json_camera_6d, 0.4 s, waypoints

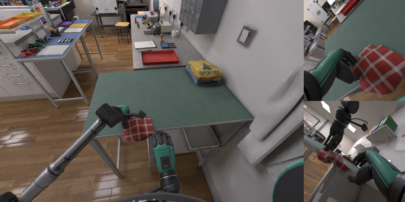R 16 174 536, -15 -24 96, -10 -96 -25, 44, tips 15 17 124, 21 76 125, 4 76 125, -13 77 121, -27 78 110. L -125 104 601, 0 69 72, 4 72 -69, 38, tips 15 -21 124, 21 -74 125, 4 -73 125, -13 -74 122, -27 -76 109. Base. Head -8 45. Camera 1423, 0 -69 -72
{"right": {"position": [0.016, 0.174, 0.536], "rotation": [-0.984, 0.129, -0.119, -0.096, -0.963, -0.254], "gripper": 0.044, "thumb": [0.015, 0.017, 0.124], "index": [0.021, 0.076, 0.125], "middle": [0.004, 0.076, 0.125], "ring": [-0.013, 0.077, 0.121], "little": [-0.027, 0.078, 0.110]}, "left": {"position": [-0.125, 0.104, 0.601], "rotation": [0.999, -0.029, 0.028, 0.040, 0.723, -0.690], "gripper": 0.038, "thumb": [0.015, -0.021, 0.124], "index": [0.021, -0.074, 0.125], "middle": [0.004, -0.073, 0.125], "ring": [-0.013, -0.074, 0.122], "little": [-0.027, -0.076, 0.109]}, "base": [0.000, 0.000, 0.000], "head": [-0.140, 0.785]}

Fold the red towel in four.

{"right": {"position": [0.015, 0.174, 0.536], "rotation": [-0.984, 0.132, -0.119, -0.099, -0.963, -0.250], "gripper": 0.044, "thumb": [0.015, 0.017, 0.124], "index": [0.021, 0.077, 0.125], "middle": [0.004, 0.076, 0.125], "ring": [-0.013, 0.077, 0.122], "little": [-0.027, 0.078, 0.110]}, "left": {"position": [-0.125, 0.109, 0.600], "rotation": [0.999, -0.025, 0.026, 0.037, 0.724, -0.689], "gripper": 0.004, "thumb": [0.017, -0.047, 0.118], "index": [0.021, -0.060, 0.123], "middle": [0.004, -0.065, 0.123], "ring": [-0.013, -0.067, 0.122], "little": [-0.027, -0.069, 0.109]}, "base": [0.000, 0.000, 0.000], "head": [-0.140, 0.785]}
